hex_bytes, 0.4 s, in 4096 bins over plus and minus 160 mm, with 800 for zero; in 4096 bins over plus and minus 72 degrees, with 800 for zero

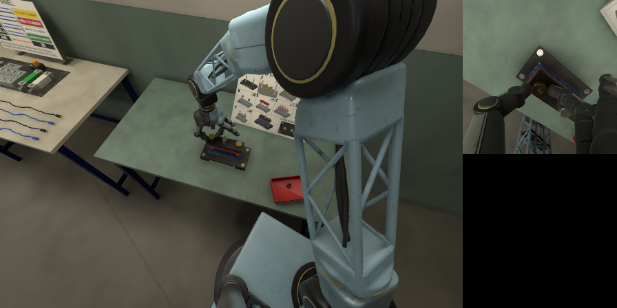R -89 677 500, -1 100 0, 95 1 32, 27, tips 0 -26 176, 30 110 169, 0 24 178, -30 112 167. Camera 822, 0 86 51, 100 0 0

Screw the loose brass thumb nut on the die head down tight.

7FF7FF8068077FC39CC8D8007C280480080080080083180E800800800
